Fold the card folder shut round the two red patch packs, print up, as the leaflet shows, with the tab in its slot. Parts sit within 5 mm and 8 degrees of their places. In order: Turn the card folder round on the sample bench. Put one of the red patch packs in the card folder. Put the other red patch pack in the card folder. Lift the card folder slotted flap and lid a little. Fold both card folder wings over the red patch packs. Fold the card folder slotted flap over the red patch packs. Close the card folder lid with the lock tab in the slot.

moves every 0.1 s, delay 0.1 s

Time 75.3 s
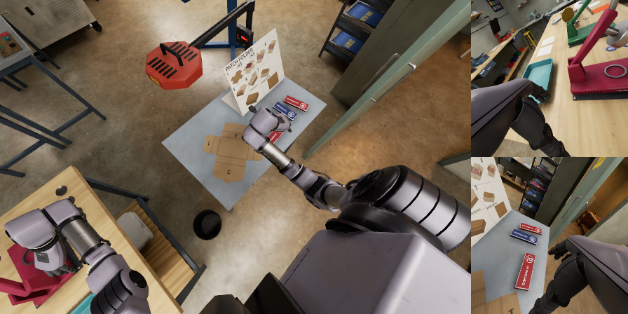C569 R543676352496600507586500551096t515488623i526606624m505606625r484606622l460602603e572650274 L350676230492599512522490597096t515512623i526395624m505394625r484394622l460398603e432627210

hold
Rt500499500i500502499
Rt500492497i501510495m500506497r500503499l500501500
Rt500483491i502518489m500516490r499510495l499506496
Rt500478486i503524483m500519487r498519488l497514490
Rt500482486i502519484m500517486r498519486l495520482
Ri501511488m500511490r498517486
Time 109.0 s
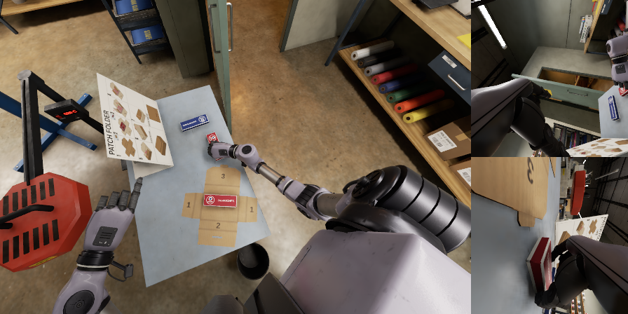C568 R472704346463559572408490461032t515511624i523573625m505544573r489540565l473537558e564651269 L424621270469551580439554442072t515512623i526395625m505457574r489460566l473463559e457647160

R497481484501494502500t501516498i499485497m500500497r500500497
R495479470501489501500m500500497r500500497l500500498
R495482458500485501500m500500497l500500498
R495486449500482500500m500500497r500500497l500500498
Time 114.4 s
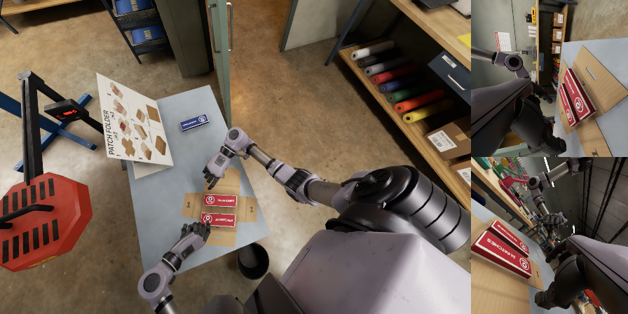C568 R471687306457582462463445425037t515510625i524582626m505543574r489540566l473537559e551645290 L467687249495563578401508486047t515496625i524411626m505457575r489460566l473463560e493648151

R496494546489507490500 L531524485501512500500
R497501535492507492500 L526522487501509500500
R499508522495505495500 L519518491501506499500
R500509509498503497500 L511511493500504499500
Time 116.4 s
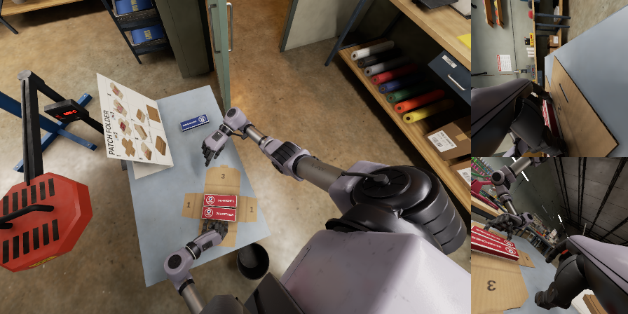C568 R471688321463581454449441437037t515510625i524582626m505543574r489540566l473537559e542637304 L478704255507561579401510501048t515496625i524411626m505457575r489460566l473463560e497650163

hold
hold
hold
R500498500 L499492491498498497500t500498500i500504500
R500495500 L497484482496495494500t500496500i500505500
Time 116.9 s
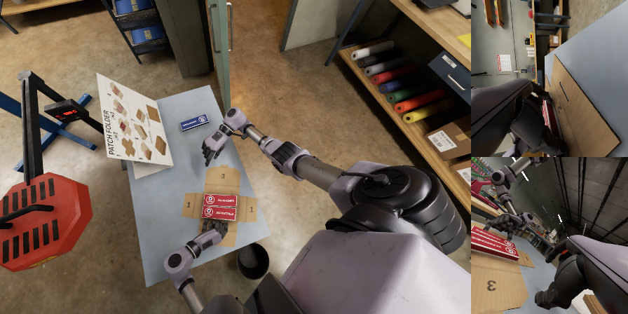C568 R471687321463581455449441437037t515510625i524582626m505543574r489540566l473537559e543637303 L478702252507563578401513499046t515496625i524413626m505457575r489460566l473463560e497650162

R499494499 L495481477492491490500i500505500
R499495498499501500500 L494482478489487485500t500496500i500504500
R499497498499502500500 L494483480488485482500t500497500
R500501496500502500500 L494485482488485481500t500497500
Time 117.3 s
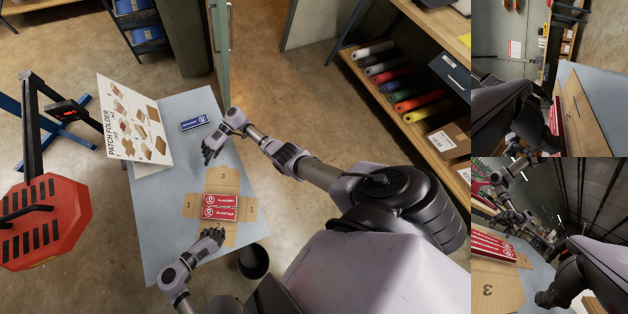C568 R470685321462581455448441438037t515510625i524582626m505543574r489540566l473537559e544638302 L475695243509573568408532478039t515491625i524418626m505457575r489460566l473463560e497648152

R500505496500502500500 L495487484487485480500t500501500i500502500m500500499l500500499
R499508497500502500500 L495489486488486479500t500501500r500500499
R499509498 L495490488488486479500t500499500i500499500r500501500
R500510498500501500500 L495492489488486479500t499500500i500501500r500501500
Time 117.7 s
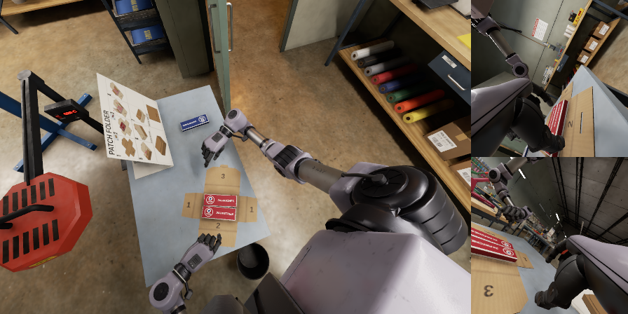C568 R470688319462581455447441439037t515510625i524582626m505543574r489540566l473537559e544639301 L474691238517579558424549456039t515491625i524419626m505456574r489460566l473463559e495645145

R500510499500501500500 L495495490488487479500t500499500m500500499r500500499
R500509499 L495499491490488480500t500499500i500499500m500500501r500499500
R500507499 L495505493492490484500m500500501
R500505500 L496509495493492488500r500500501
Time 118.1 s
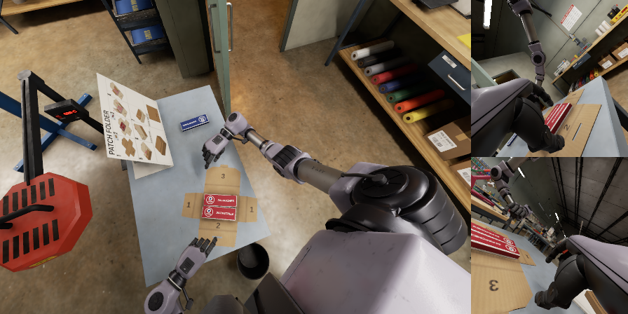C568 R470692319461581456446441440037t515510625i524582626m505543574r489540566l473537559e543639301 L472691233531581550451559436038t515490625i524418626m505457574r489460566l473463559e493644141

R500503500501501500500 L498508498496496494500t500499500
hold
R501501500500500500500
hold
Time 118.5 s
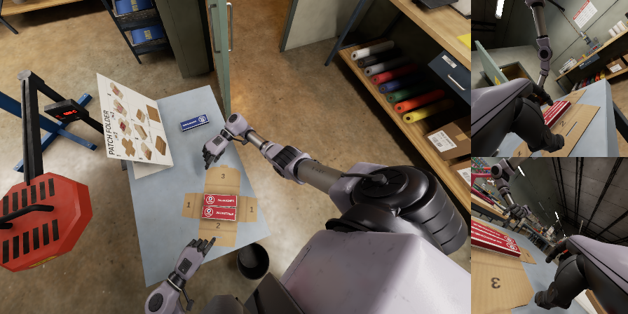C568 R470693319461581456446441440037t515510625i524582626m505543574r489540566l473537559e543639301 L472693233533581549455559433038t515490625i524418626m505457575r489460566l473463559e493644141

hold
hold
R500511497 L500511502
R499522495 L501522504
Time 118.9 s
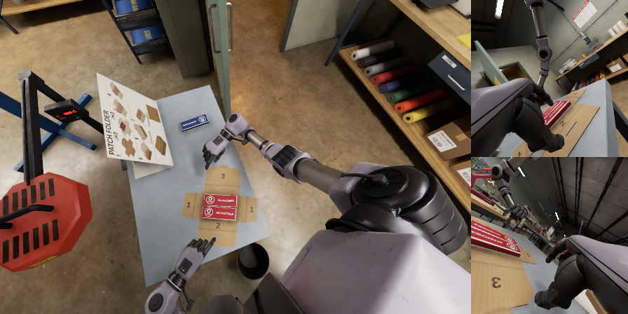C568 R470694319461581456446441440037t515510625i524582626m505543574r489540566l473537559e543638301 L472694233533581549454559433038t515490625i524418626m505457575r489460566l473463559e493645142

R499521495 L501521505
R500514496 L500514504500499500500
L500507502
hold
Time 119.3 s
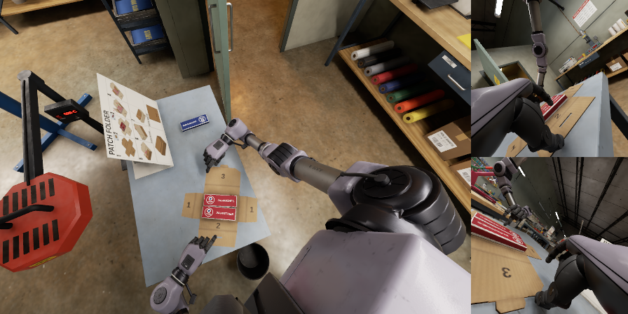C568 R470700317461581456446441440036t515511625i524582626m505543574r489540566l473537559e539637302 L472701235533581549455559433037t515489624i524418626m505457575r489460566l473463559e493646146

R500501499
hold
R500501498 L500500501t500501500
R500501495 L500500505
R500499491 L501499509t500502500
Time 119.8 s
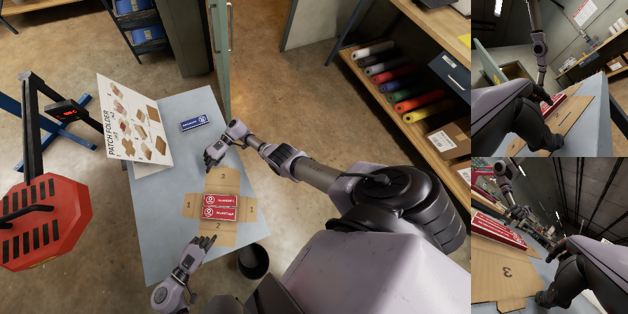C568 R470700316461581456446442440036t514511624i524582626m505543574r489540566l473537559e540638301 L472701236533581549455559433037t516489624i524418626m505457575r489460566l473463559e493646147

R500496492 L501496507
R500492494t502500500 L501492505
R500487497t503503500 L500488504t498497500
R499483496t504505500 L500486504t498495500
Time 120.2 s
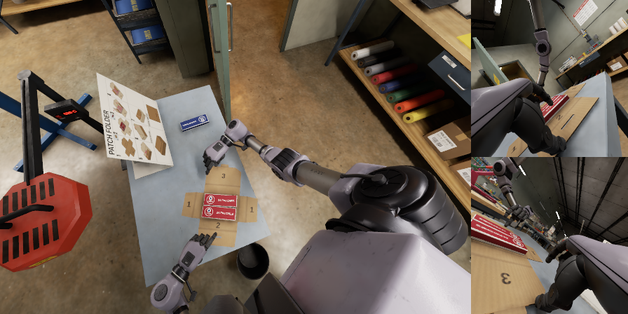C568 R470696314461581457446442439042t512505624i524582626m505543574r489540566l473537559e544640298 L472697237532581549455558432043t516495624i524418626m505457575r489460566l473463559e493646147

R499481494t504507500 L500485505t498493500
R499478491t505508500 L500484508
R499478488t505510500 L501484511t497491500
R499479485t506511500 L501485513
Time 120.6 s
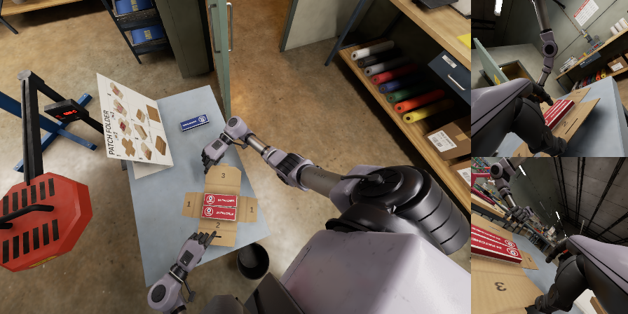C568 R470688312461582458446442439043t512504624i524582626m505543574r489540566l473537559e548643294 L472692239532582548455558432046t517498624i524418626m505457575r489460566l473463559e494646147

R500487488t507513500 L501491510t496486500
Rt507514500 Lt495483500
R500501496t507513500 Lt495483499
hold
